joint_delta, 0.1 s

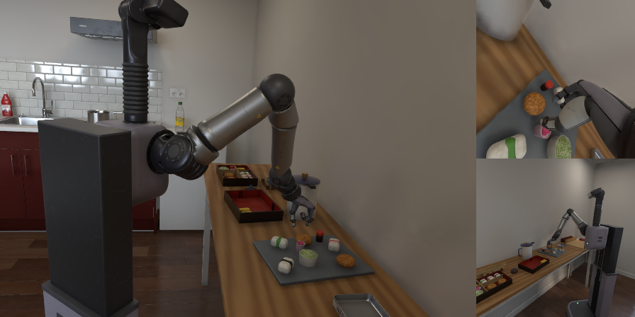R joints 152 38 -16 124 46 34 -47, 421 -366 91, 1 1 -100, 72 -69 0, 21, tips 12 16 105, 13 63 105, 5 36 62, -8 34 56. Torso joints 820. Base. Camera -569 -699 557, 83 50 -25, 53 -85 7

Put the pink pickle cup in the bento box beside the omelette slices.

R497501500496500497498501t500500500i500500500m500500500r500500500 B493511462
